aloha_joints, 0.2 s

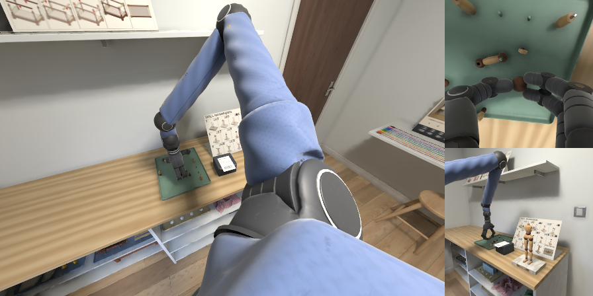R joints -54 135 21 119 -43 3 -3, 626 -410 46, 1 0 -100, -89 46 -1, 16, tips 0 -21 158, 15 17 160, -15 18 161. Torso joints 721. Base. Head -56 40. Camera 105 -77 726, 42 -64 -65, -83 -56 0
[-0.938, 2.358, 0.359, 2.080, -0.743, 0.054, -0.044, 0.10, 0.000, -0.021, 0.158, 0.015, 0.017, 0.160, -0.015, 0.018, 0.161, 0.721, 0.000, 0.000, 0.000, -0.981, 0.695]

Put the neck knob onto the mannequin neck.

[-0.817, 2.281, 0.282, 2.132, -0.784, 0.071, -0.213, 0.00, 0.000, -0.017, 0.157, 0.015, 0.014, 0.158, -0.015, 0.012, 0.158, 0.719, 0.000, 0.000, 0.000, -0.978, 0.695]
